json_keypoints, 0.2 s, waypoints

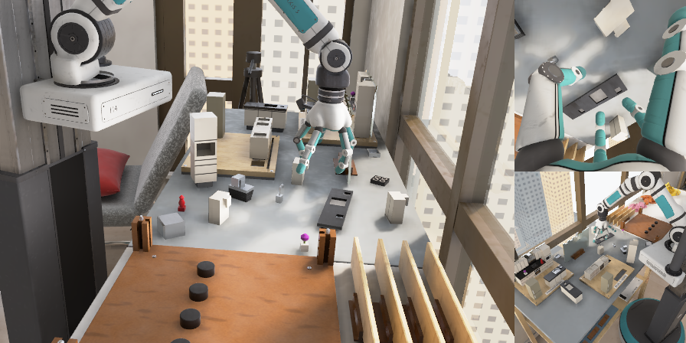R 597 178 85, -1 0 -100, 100 8 -1, 79, tips 0 -48 147, 113 -37 129, 28 38 147, -28 39 147, -113 -36 129. Base. Camera 851 -969 518, -32 87 -37, 93 36 4
{"arm": {"points": [598.1, 178.3, 204.9, 547.8, 174.5, 85.3, 646.7, 182.2, 84.5], "thumb": [0.0, -47.8, 146.9], "index": [113.0, -36.6, 128.9], "middle": [28.0, 38.4, 146.8], "ring": [-28.0, 38.5, 146.9], "little": [-113.0, -36.3, 129.1]}, "base": [0.0, 0.0, 0.000]}

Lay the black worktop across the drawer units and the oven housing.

{"arm": {"points": [629.6, 142.9, 189.3, 580.0, 138.9, 69.4, 678.7, 146.4, 69.2], "thumb": [0.0, -47.9, 146.9], "index": [113.3, -36.6, 128.9], "middle": [27.5, 38.2, 146.7], "ring": [-28.1, 38.6, 146.9], "little": [-112.3, -36.2, 129.2]}, "base": [-0.1, -0.1, 0.000]}
